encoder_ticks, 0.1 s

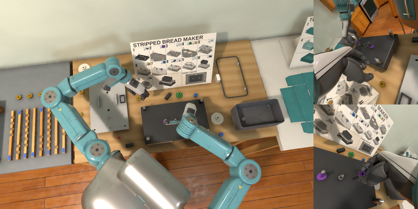R joints 100 7 -81 105 53 -92 78, 488 71 123, 0 0 -100, 96 27 0, 13, tips 15 31 124, 24 61 126, 6 58 125. L joints 91 85 -68 115 119 -73 -44, 418 318 143, 0 0 -100, -28 96 0, 28, tips 15 -26 124, 24 -69 125, 6 -68 125. Torso joints 208. Base. Camera 163 -5 1195, 25 20 -95, 62 -78 0
3182,2127,1126,3242,2649,997,2936,13,15,31,124,24,61,126,6,58,125,3086,3011,1280,3360,3403,1213,1543,28,15,-26,124,24,-69,125,6,-68,125,208,0,0,2048

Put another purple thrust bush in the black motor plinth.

3181,2128,1126,3243,2649,997,2936,0,16,41,121,23,54,124,6,55,124,3086,3011,1280,3360,3403,1213,1543,28,15,-25,124,24,-69,125,6,-68,125,208,0,0,2048
